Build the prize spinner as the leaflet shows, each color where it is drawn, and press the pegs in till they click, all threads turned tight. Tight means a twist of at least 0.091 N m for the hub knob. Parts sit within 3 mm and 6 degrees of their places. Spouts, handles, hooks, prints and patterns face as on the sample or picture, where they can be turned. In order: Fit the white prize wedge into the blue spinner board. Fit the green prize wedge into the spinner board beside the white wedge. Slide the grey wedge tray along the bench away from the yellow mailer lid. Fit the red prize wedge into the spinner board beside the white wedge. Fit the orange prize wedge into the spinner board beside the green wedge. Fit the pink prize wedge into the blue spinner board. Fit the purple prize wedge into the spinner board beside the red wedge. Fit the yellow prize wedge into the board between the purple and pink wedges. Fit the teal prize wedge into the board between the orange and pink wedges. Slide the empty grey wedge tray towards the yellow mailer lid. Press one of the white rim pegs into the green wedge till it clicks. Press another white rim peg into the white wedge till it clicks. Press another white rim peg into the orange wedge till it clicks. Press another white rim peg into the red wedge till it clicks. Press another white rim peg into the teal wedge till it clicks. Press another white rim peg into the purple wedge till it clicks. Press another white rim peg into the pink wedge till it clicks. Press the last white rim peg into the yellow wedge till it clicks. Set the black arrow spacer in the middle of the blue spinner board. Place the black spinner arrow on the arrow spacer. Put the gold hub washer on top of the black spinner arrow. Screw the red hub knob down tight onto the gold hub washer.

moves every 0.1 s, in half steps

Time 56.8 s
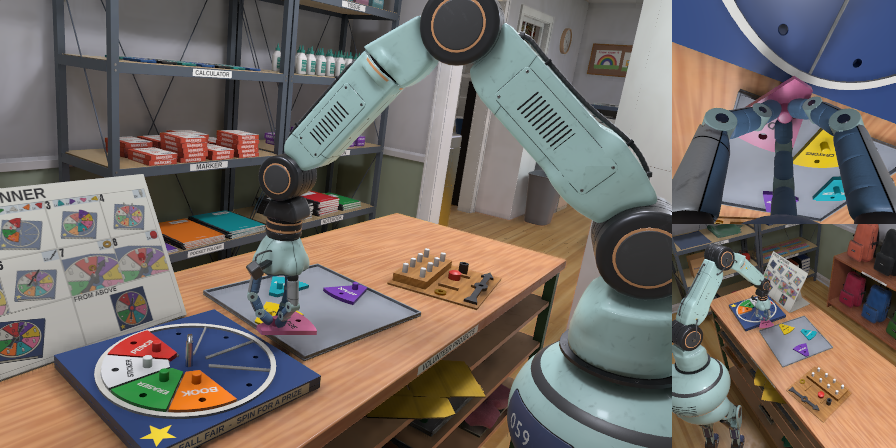C516 R483607471500600500441500581008t500488646i511506647m489506646e540483448

R437492425500518500500
R437498425500518500500
R443504433498518501500
R453508446498514501500
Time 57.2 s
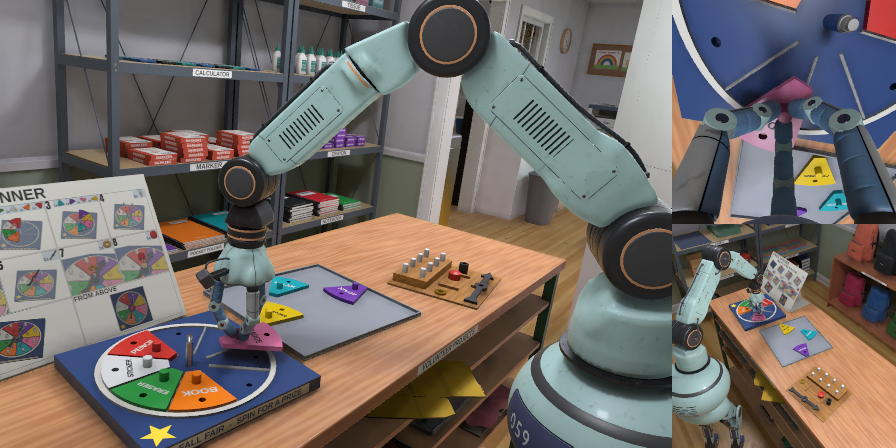C516 R470607456500600500452500588008t500488646i511506647m489506646e535487440

R472510469499508502500
R486512483500504500500
hold
R498502499
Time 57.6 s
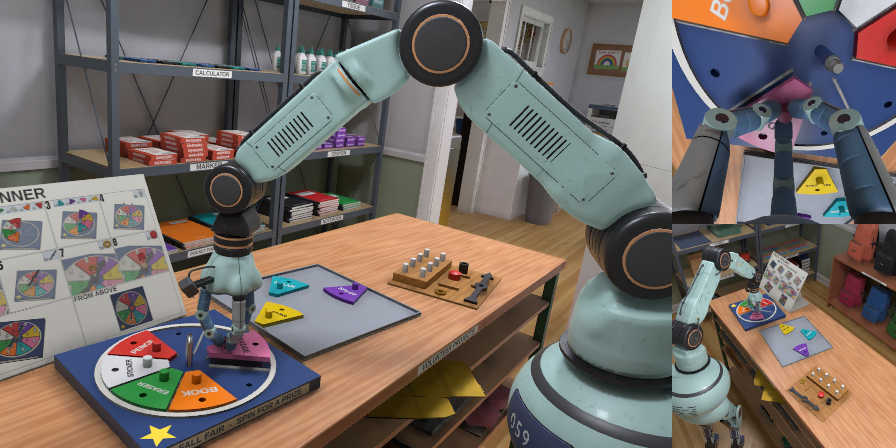C516 R467608453500600500455500589008t500488646i511506647m489506646e532490438

R500500500499500502500
hold
hold
R500504500
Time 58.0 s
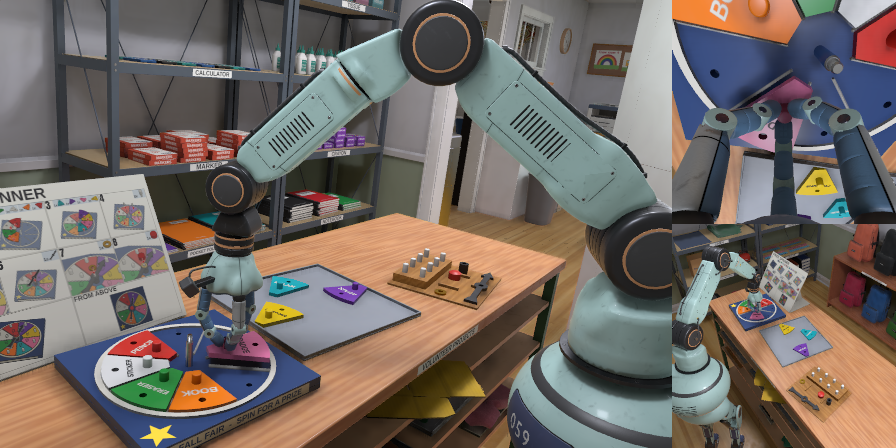C516 R467609453499600500455500589008t500488646i511506647m489506646e532490438

R500508500
R500512500
R502514501502500499500
R502514501
